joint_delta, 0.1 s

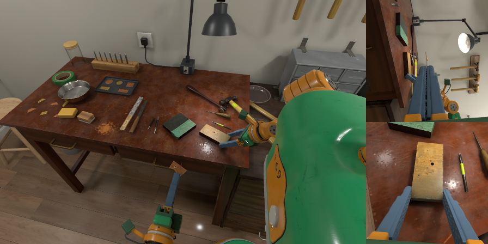R joints -52 -11 39 128 -141 41 -21, 193 -345 19, 60 -27 -76, -41 -91 0, 52. L joints 20 13 -41 65 -58 61 -19, 326 -98 115, 0 -100 -1, -1 -1 100, 0. Torso joints 796. Camera 234 168 644, 17 -67 -73, -97 -23 -2

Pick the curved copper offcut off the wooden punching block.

R500500500500500500500514 L500500500500500500500501
